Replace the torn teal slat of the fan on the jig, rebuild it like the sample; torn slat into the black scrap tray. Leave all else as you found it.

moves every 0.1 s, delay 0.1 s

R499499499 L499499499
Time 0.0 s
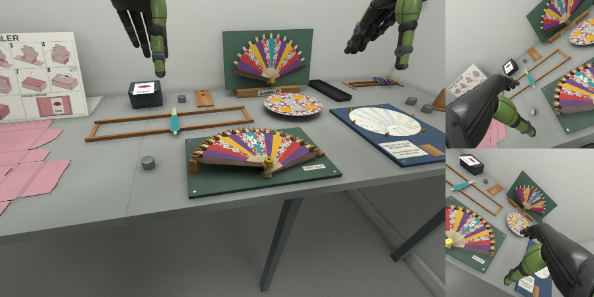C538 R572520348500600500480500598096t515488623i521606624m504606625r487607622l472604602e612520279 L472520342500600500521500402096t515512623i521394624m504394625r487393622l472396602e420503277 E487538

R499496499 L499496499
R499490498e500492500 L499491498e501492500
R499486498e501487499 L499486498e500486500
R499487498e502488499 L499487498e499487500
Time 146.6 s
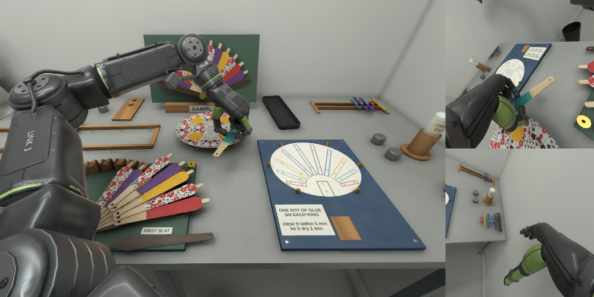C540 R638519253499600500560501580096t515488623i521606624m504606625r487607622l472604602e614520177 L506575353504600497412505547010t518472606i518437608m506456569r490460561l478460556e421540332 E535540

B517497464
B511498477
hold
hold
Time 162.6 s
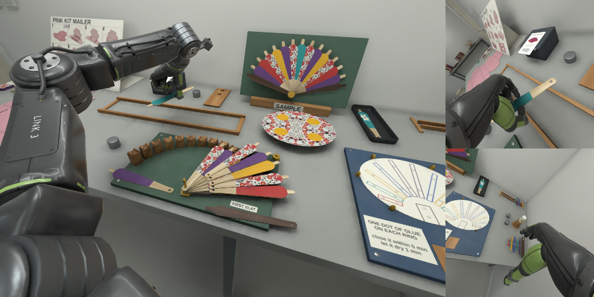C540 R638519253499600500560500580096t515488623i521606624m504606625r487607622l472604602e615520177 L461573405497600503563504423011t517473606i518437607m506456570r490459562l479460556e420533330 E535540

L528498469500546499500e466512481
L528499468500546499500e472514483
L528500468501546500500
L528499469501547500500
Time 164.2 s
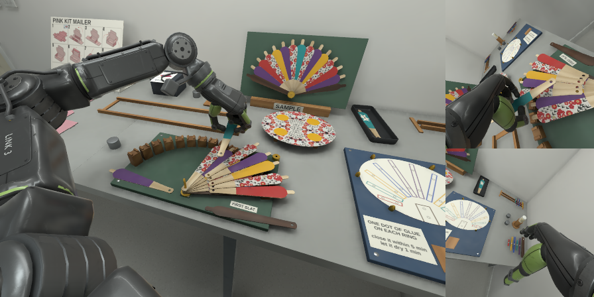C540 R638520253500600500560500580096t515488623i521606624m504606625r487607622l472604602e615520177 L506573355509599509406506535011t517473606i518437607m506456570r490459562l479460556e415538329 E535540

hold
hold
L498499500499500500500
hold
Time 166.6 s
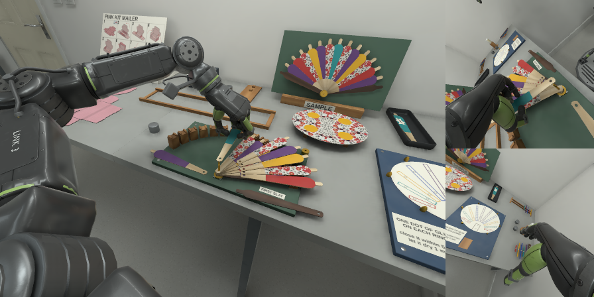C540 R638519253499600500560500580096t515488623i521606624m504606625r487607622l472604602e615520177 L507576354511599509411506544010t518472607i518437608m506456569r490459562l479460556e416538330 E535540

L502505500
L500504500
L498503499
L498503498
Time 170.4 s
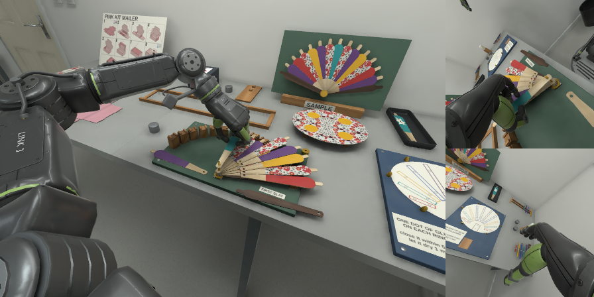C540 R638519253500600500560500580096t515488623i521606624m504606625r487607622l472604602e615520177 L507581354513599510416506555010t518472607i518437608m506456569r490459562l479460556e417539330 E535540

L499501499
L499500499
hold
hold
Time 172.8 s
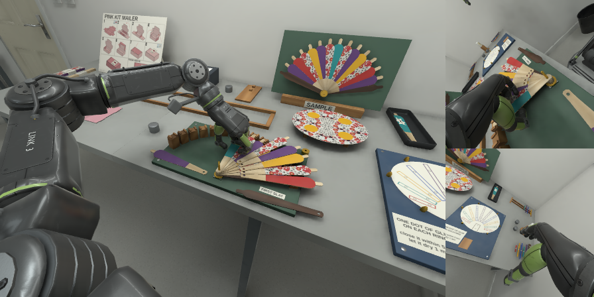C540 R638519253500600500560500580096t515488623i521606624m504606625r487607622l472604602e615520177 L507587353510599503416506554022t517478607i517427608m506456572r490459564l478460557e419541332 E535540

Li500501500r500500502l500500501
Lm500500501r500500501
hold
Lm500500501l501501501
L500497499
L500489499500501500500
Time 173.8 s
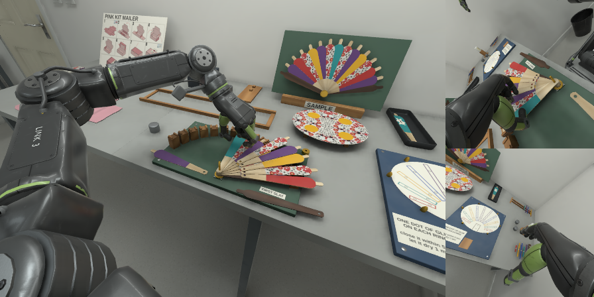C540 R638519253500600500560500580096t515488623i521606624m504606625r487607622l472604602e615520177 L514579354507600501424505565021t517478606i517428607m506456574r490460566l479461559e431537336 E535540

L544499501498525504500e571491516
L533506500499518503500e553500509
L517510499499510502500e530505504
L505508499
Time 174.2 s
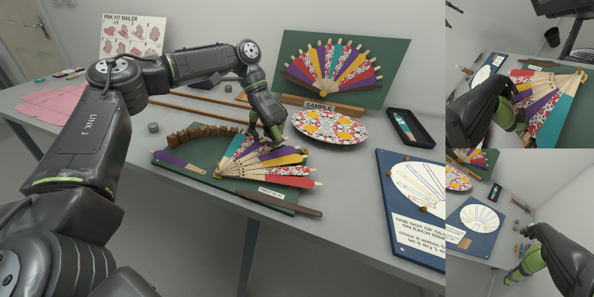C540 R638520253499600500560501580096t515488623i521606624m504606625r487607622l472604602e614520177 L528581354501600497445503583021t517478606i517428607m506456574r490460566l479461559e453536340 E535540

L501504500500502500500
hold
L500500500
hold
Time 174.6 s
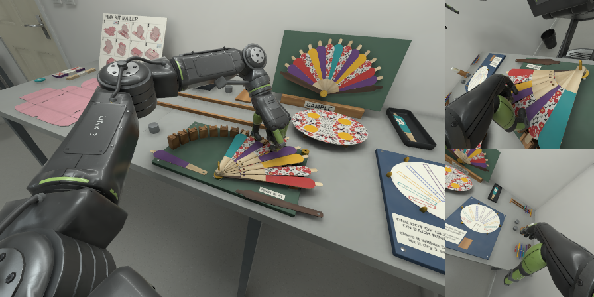C540 R638520253499600500560500580096t515488623i521606624m504606625r487607622l472604602e615520177 L529583354501600497447503584021t517478606i517428607m506456574r490460566l479461559e455536340 E535540

hold
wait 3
L498499500
hold
hold
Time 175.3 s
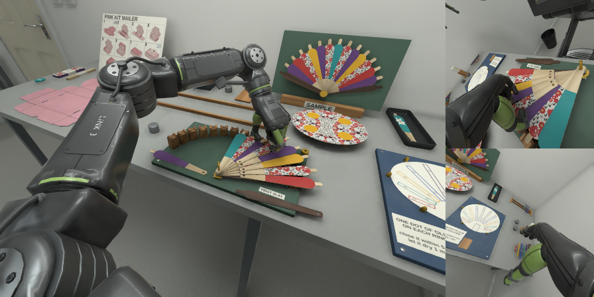C540 R638520253499600500560500580096t515488623i521606624m504606625r487607622l472604602e615520177 L529583354501600497446503584021t517478606i517428607m506456574r490460566l479461559e455536340 E535540

L499499499
hold
L499500499
L499505499500499499500
L499510498
L499510499
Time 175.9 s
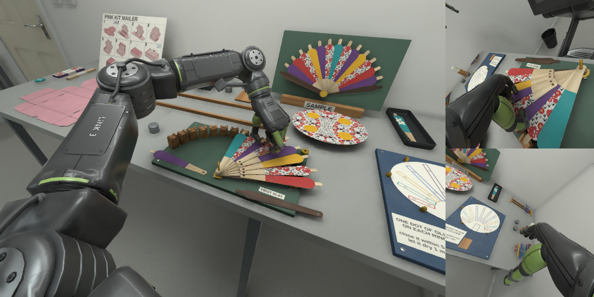C540 R638520253499600500560500580096t515488623i521606624m504606625r487607622l472604602e615520177 L529585353502600497446503584021t517478606i517428607m506456574r490460566l479461559e454538341 E535540

L500508499
hold
hold
Lt500495500i500505500
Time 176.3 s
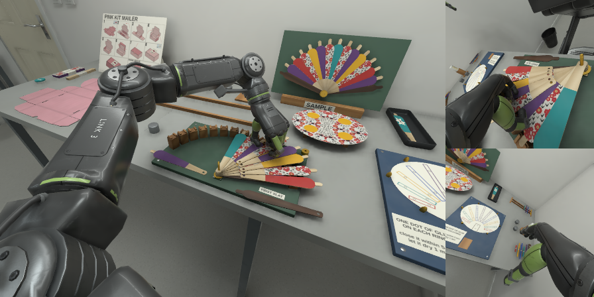C540 R638520253499600500560500580096t515488623i521606624m504606625r487607622l472604602e615520177 L529588353502600497446503584021t517478606i517428607m506456574r490460566l479461559e454539341 E535540

hold
hold
Li500505500
Lt500499500
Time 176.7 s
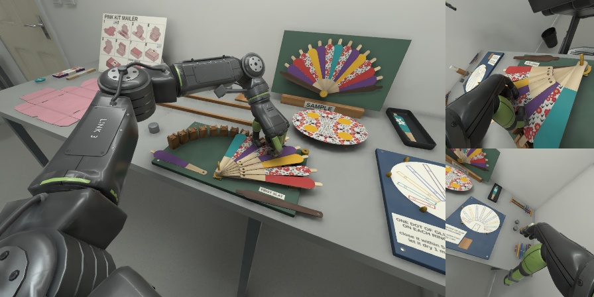C540 R638520253499600500560500580096t515488623i521606624m504606625r487607622l472604602e615520177 L529588353502600497446503584014t517474606i517433607m506456574r490460566l479461559e454539341 E535540

Lt500498500i500505500
Lt500497500i500505500
Lt500496500
Lt500499499i500501499m500500499
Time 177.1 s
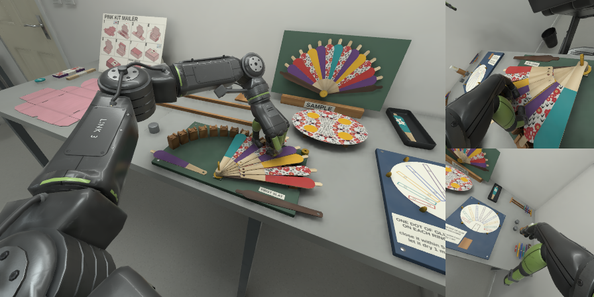C540 R638520253499600500560500580096t515488623i521606624m504606625r487607622l472604602e615520177 L529587353502600497446503584011t517472607i518437608m506456574r490460566l479461559e454539341 E535540

Li500501499m500500497r500500498l500500498
Lr500500497
Lm500500497l500500498
Lm500500498r500499498l500499498
hold
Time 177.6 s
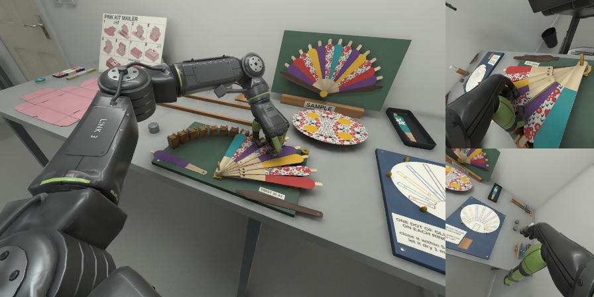C540 R638520253499600500560500580096t515488623i521606624m504606625r487607622l472604602e615520177 L529588353502600497446503584011t517472606i518436608m506456570r490459563l479460557e454539341 E535540

hold
L499496500
L499493500
L499489499t500499500i500503499m500500499r500500499
L499486499
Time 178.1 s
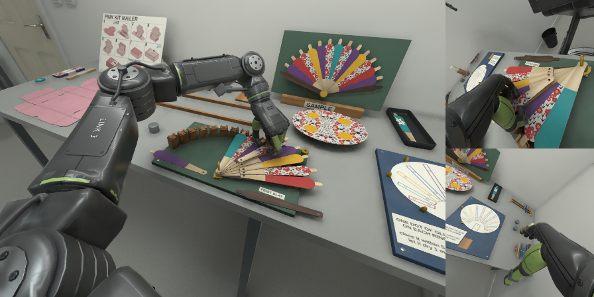C540 R638520253499600500560501580096t515488623i521606624m504606625r487607622l472604602e615520177 L529586353502600497446503584011t517472606i518436608m506456570r490459562l479460556e454538341 E535540

L499485499
L499487500e502491498
L499492500e501493498
Le502498500
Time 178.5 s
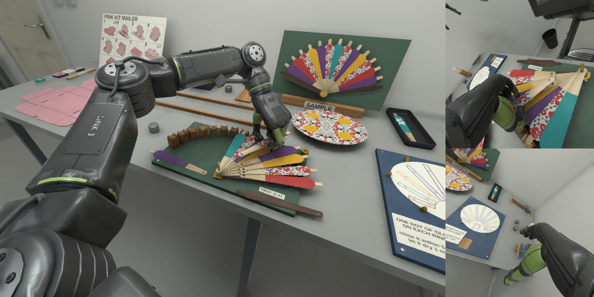C540 R638519253499600500560500580096t515488623i521606624m504606625r487607622l472604602e615520177 L529580353502600497446503584011t517472607i518437608m507456569r490459562l479460556e454535340 E535540

hold
hold
hold
L493491499501496500500
L486485500502490500500
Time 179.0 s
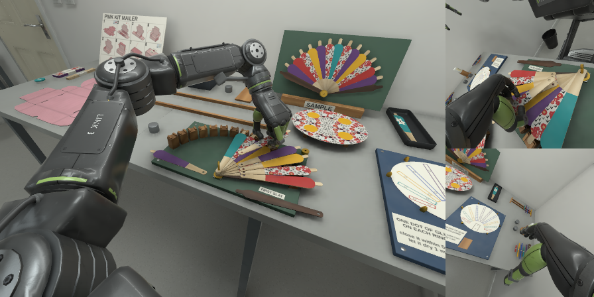C540 R638519253499600500560500580096t515488623i521606624m504606625r487607622l472604602e614520177 L529580353502600497445503584011t517472607i518437608m507456569r490459562l479460556e453534340 E535540

L475485500504482498500
L464489500505475497500
L458494501505470497500
L458498501505470496500e437508476
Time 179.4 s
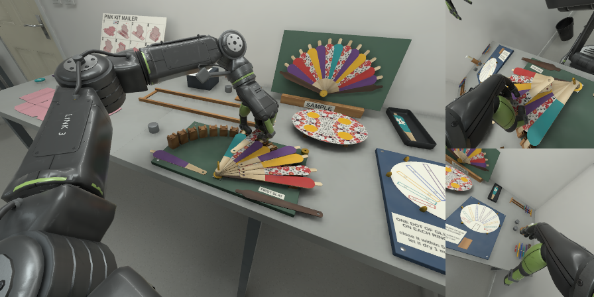C540 R638519253499600500560501580096t515488623i521606624m504606625r487607622l472604602e614520177 L519575354504600503426501567011t517472607i518437608m507456569r490459562l479460556e436533337 E535540

L466500500504475496500e449508476
L476500500502482497500
L487500500501490499500
L495500500501496500500
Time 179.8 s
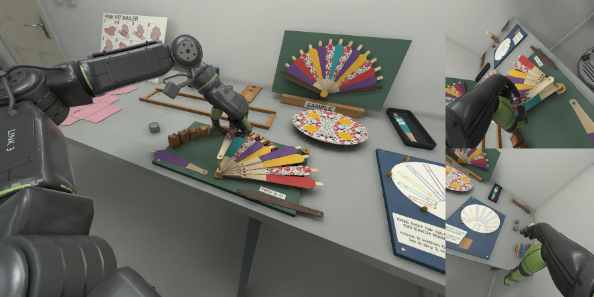C540 R638519253500600500560500580096t515488623i521606624m504606625r487607622l472604602e615520177 L504575355507599511406503534011t517472607i518437608m507456569r490459562l479460556e413537327 E535540

hold
L500499499500500500500
hold
hold
L499499500
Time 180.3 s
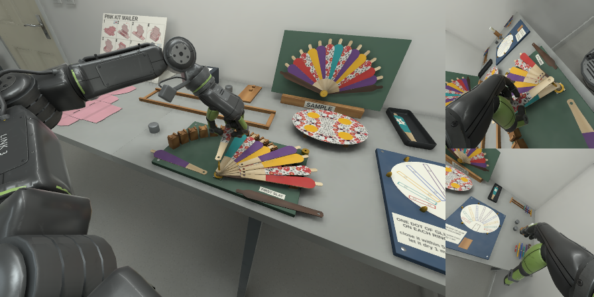C540 R638519253500600500560500580096t515488623i521606624m504606625r487607622l472604602e615520177 L503575355507599512405502532011t517472607i518437608m507456569r490459562l479460556e413538327 E535540

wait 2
L499502499500499500500
L498506499
L500507499501499500500
L502507499
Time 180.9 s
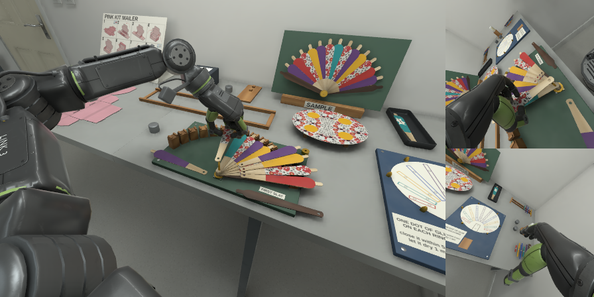C540 R638519253500600500560500580096t515488623i521606624m504606625r487607622l472604602e615520177 L503577355506599512405502531011t517472607i518437608m507456569r490459562l479460556e412538327 E535540

L502505500
L500504501
L499503499
L498503497
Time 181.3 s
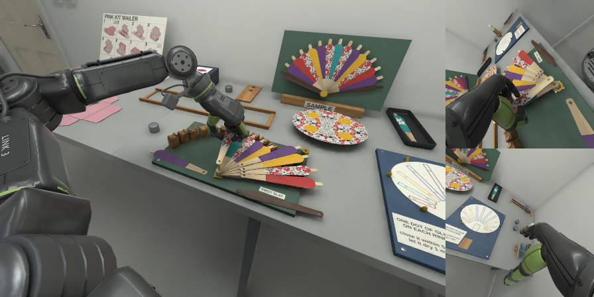C540 R638519253499600500560500580096t515488623i521606624m504606625r487607622l472604602e615520177 L503579355506599513405502531011t517472607i518437608m507456569r490459562l479460556e412539327 E535540

L499503499
L500503501
L500502501
L500502499
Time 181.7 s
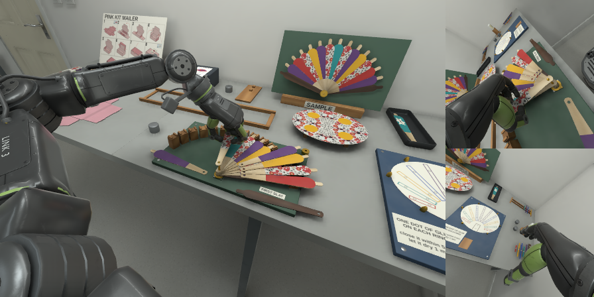C540 R638519253500600500560500580096t515488623i521606624m504606625r487607622l472604602e615520177 L503581355506599513405502531011t517472607i518437608m507456569r490459562l479460556e412539327 E535540

hold
hold
hold
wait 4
L500505500498499500500
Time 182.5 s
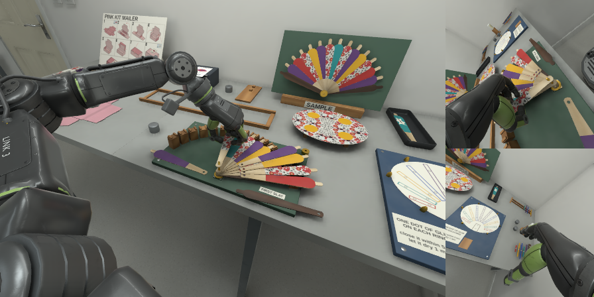C540 R638519253500600500560500580096t515488623i521606624m504606625r487607622l472604602e615520177 L503581355506599513405502531011t517472607i518437608m507456569r490459562l479460556e412540327 E535540

L500510500497499500500
L501509499497501501500
L501504499498503501500
L500501500498500500500
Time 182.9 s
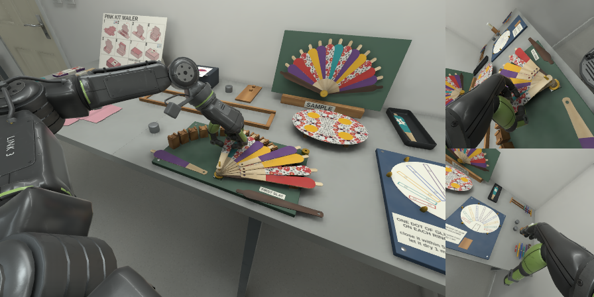C540 R638519253500600500560500580096t515488623i521606624m504606625r487607622l472604602e615520177 L504585354505599509405502532011t517472607i518437608m507456569r490459562l479460556e413540328 E535540

L498500500498497500500
L499500500498499501500
L501501499498503501500
L501501499499501500500
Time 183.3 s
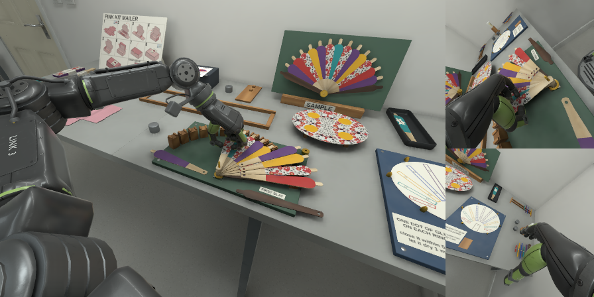C540 R638519253500600500560500580096t515488623i521606624m504606625r487607622l472604602e615520177 L504586355505600505405503531011t517472607i518437608m507456569r490459562l479460556e414540328 E535540

L498501500500497500500
L498501500502498500500
L500501499503501499500i500501500
hold
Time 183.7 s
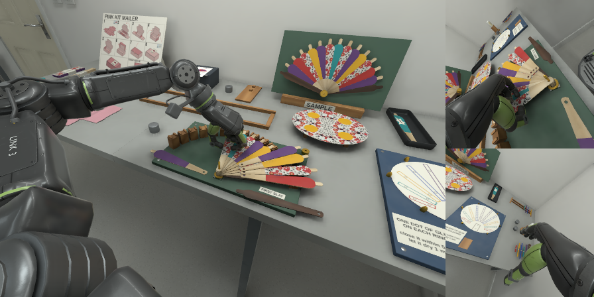C540 R638519253500600500560500580096t515488623i521606624m504606625r487607622l472604602e615520177 L504586355505600508405503530011t517472607i518437608m507456569r490459562l479460556e413541328 E535540

L500500499t500501500i500499500
Lt500504501i500497500
Lt499506500i499494500
Li498490500m500500502r500500502l500500501
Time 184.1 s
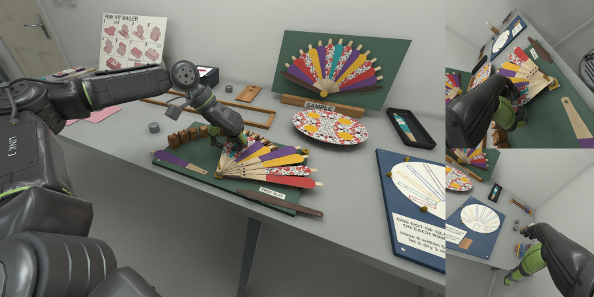C540 R638519253500600500560500580096t515488623i521606624m504606625r487607622l472604602e615520177 L504587355505600508405503530015t517475607i518434608m507456569r490459562l479460556e413541328 E535540

Li499491500m500500504l500500502
Li499492500r500501503
Lm500500503r500500502l500500502
Lr500500502
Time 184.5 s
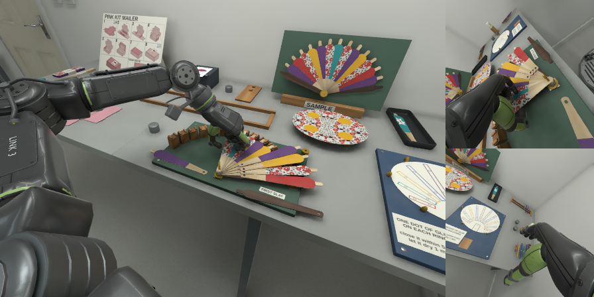C540 R638519253500600500560500580096t515488623i521606624m504606625r487607622l472604602e615520177 L504587355505600508405503530023t516478607i516425607m506456573r490460564l478460558e413541328 E535540

Li500499500r500500501
Li500501500l500501501
Li500502500
L499498500r500500501l501501501
L499490500i500503501
L502482499500502500500i500502500
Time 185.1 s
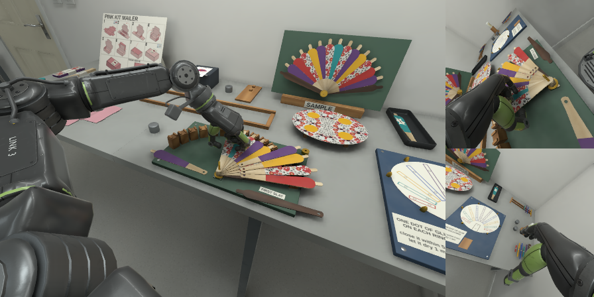C540 R638519253500600500560500580096t515488623i521606624m504606625r487607622l472604602e615520177 L503585355505600508405503530022t516478607i516426607m506456574r490459566l479461560e413541328 E535540

L515480496500513501500e520485510
L528483494499525503500
L538490492497533504500
L544497491496538503500
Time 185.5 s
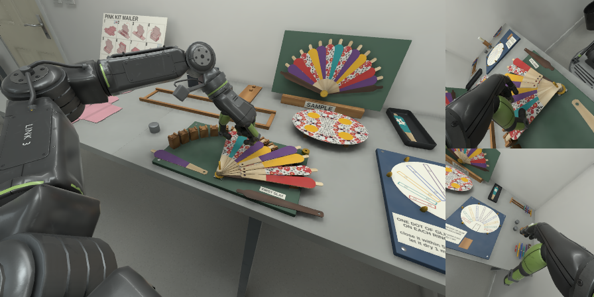C540 R638519253500600500560500580096t515488623i521606624m504606625r487607622l472604602e615520177 L512579353504600505416501554021t516478607i517428607m506456574r490459566l479461560e422536332 E535540

L544501490496539502500e574496519
L539503490496535501500e570499511
L526507493498524501500
L513511496499513500500
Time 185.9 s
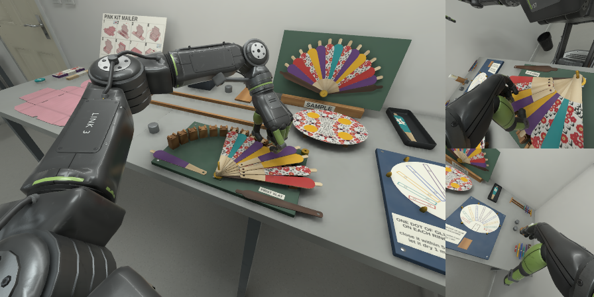C540 R638520253499600500560501580096t515488623i521606624m504606625r487607622l472604602e614520177 L529580348502600497455503589021t516478607i517428607m506456574r490459566l479461560e452534340 E535540

L504508498500505500500
L500504500500502500500
hold
hold
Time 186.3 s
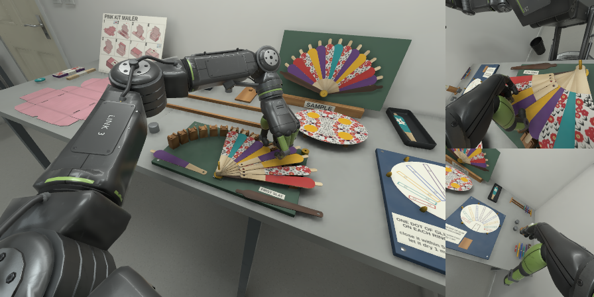C540 R638519253500600500560500580096t515488623i521606624m504606625r487607622l472604602e615520177 L532583348501600497463504593021t516478607i517428607m506456574r490459566l479461560e460536340 E535540

L499499499
hold
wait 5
L498499500
hold
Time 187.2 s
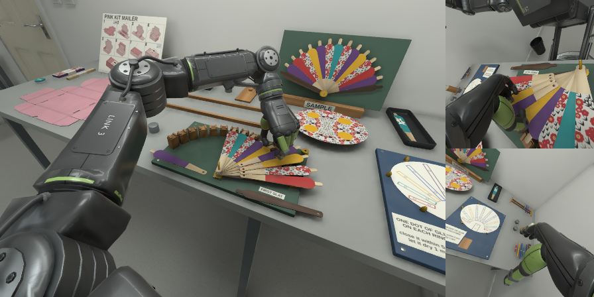C540 R638519253499600500560500580096t515488623i521606624m504606625r487607622l472604602e614520177 L532583348501600497463503593021t516478607i517428607m506456574r490459566l479461560e460536340 E535540

hold
hold
L499506499500501500500
L499512498
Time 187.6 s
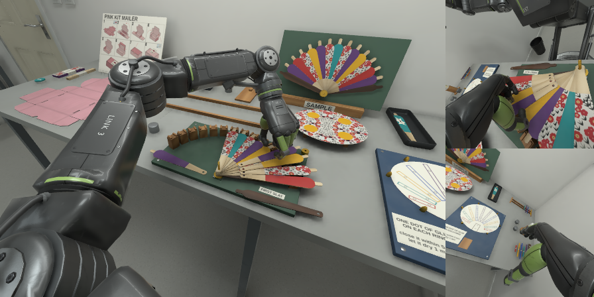C540 R638519253499600500560500580096t515488623i521606624m504606625r487607622l472604602e614520177 L531584348501600497463503593021t516478607i517428607m506456574r490459566l479461560e460536340 E535540

L499512499501501499500
L499507500501501499500
L499503499
hold
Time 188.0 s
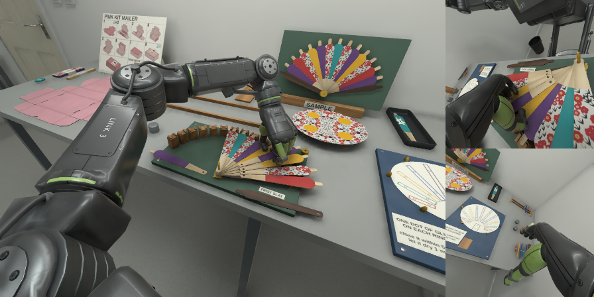C540 R638519253499600500560500580096t515488623i521606624m504606625r487607622l472604602e615520177 L532588347502600497465503594021t516478607i517428607m506456574r490459566l479461560e460538341 E535540

L499500500t501496500i501505501
L499500500
Li501505500
Lt500497500i500505500
Lt500498500i500505500
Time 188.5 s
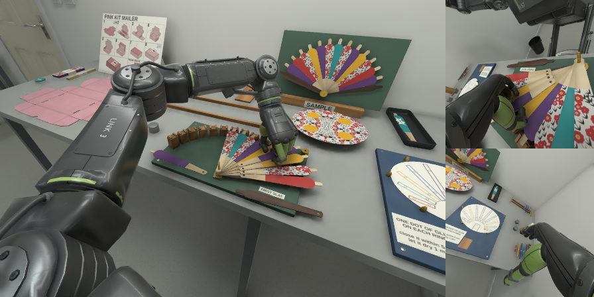C540 R638519253499600500560500580096t515488623i521606624m504606625r487607622l472604602e614520177 L532588347502600497465503593015t517475607i518433608m506456574r490459566l479461560e460538341 E535540

Lt500498500i500505500
Lt501497500i501505500
Lt500501500i500501500
Lt500499499i500502499m500500498r500500498l500500498
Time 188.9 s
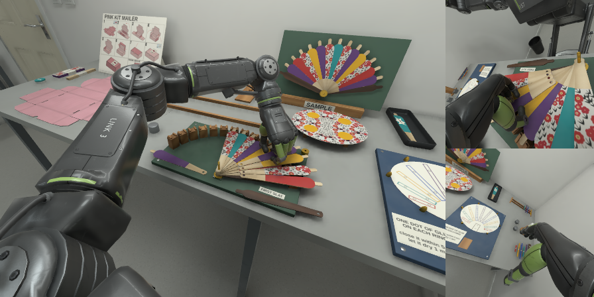C540 R638519253499600500560500580096t515488623i521606624m504606625r487607622l472604602e614520177 L532588347502600497465503593011t517473607i518438608m507456574r490459566l479461560e460538341 E535540

Lm500500497r500500497
Lt500498499i500502499m500500497l500500497
Lm500500498r500500497
hold
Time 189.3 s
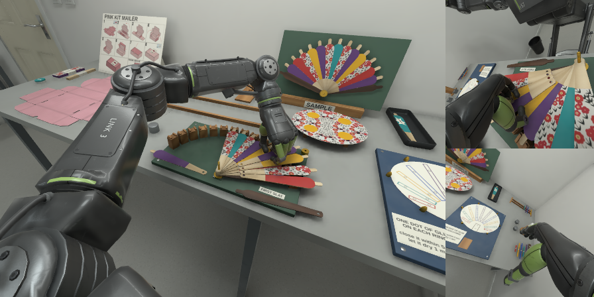C540 R638519253499600500560500580096t515488623i521606624m504606625r487607622l472604602e614520177 L532588347502600497465503593011t517473606i518437608m507456571r491460564l479461557e460538341 E535540

hold
L499496500m500500499l500499499
L499492500
L499489499
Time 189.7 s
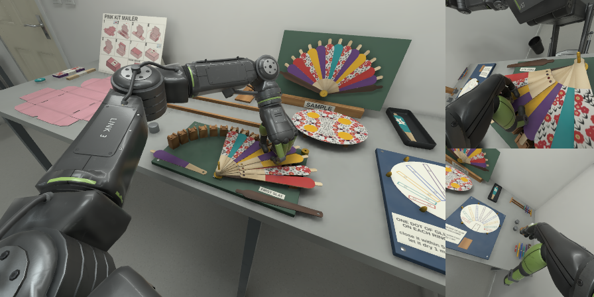C540 R638519253499600500560501580096t515488623i521606624m504606625r487607622l472604602e614520177 L531587347501600497465503593011t517472606i518437608m507456570r491460562l479461556e460538341 E535540

L499487499
L499485499
L499486500e502491498
L499492500
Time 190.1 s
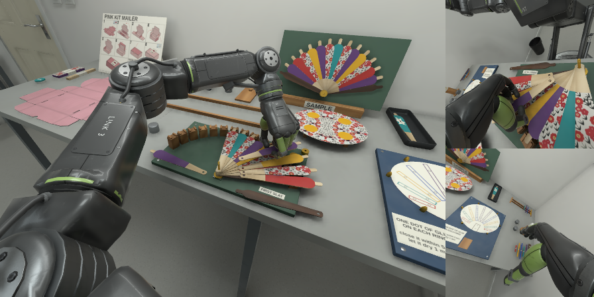C540 R638519253499600500560500580096t515488623i521606624m504606625r487607622l472604602e614520177 L532582347502600497465503594011t518472606i518437608m507456570r491459562l479460556e460535340 E535540

hold
hold
L494492501500495500500
L487485502501488500500
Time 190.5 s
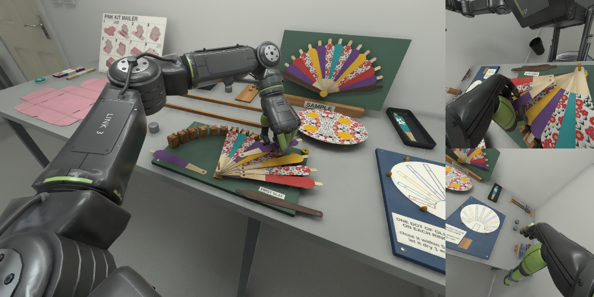C540 R638519253499600500560500580096t515488623i521606624m504606625r487607622l472604602e614520177 L531580347501600497464503593011t518472606i518437608m507456570r491459562l479460556e459534340 E535540

L476484505503478499500
L467487507504470499500
L460492508505464498500e434497485
L459497508505462497500e433501479
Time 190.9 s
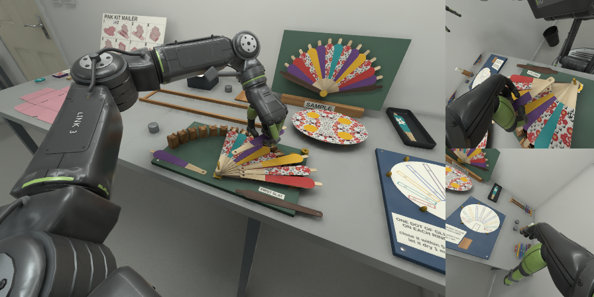C540 R638519253499600500560500580096t515488623i521606624m504606625r487607622l472604602e614520177 L520575350502600503432499574011t518472606i518437608m507456570r491459562l479460556e435532336 E535540

L460499508504462496500e437509475
L463500508504464496500e446514474
L471500506503472497500
L479499503502480497500
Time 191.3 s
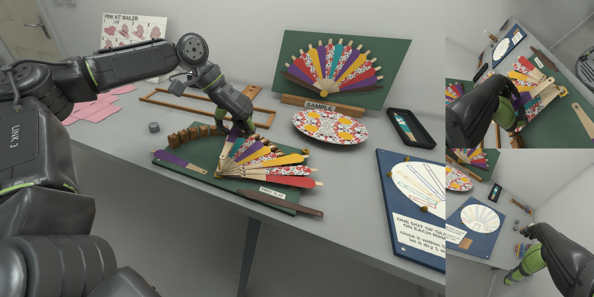C540 R638519253499600500560500580096t515488623i521606624m504606625r487607622l472604602e615520177 L504574355504599512404501527011t518472606i518437608m507456570r491459562l479460556e412537326 E535540

L488500502501488498500
L495499501500495500500
L499499500500499501500
L500499500
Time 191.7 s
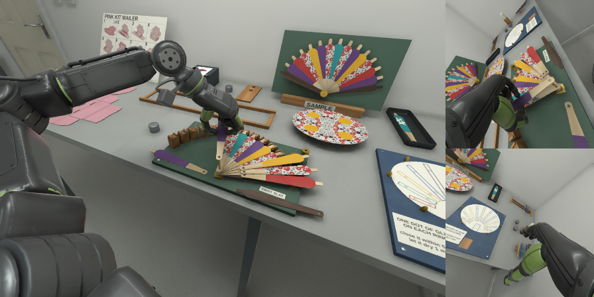C540 R638519253500600500560500580096t515488623i521606624m504606625r487607622l472604602e615520177 L500574356505599513401503512011t518472606i518437608m507456570r491459562l479460556e408539324 E535540

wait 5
L500500499
hold
hold
hold
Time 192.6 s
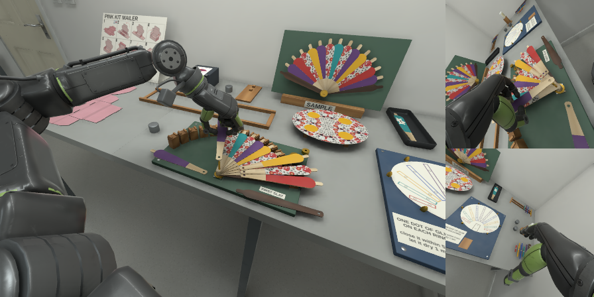C540 R638519253500600500560500580096t515488623i521606624m504606625r487607622l472604602e615520177 L500575356504599513401503512011t518472606i518437608m507456570r491459562l479460556e408539324 E535540

L499503499
L498507499500499500500
L500508499
L502507500
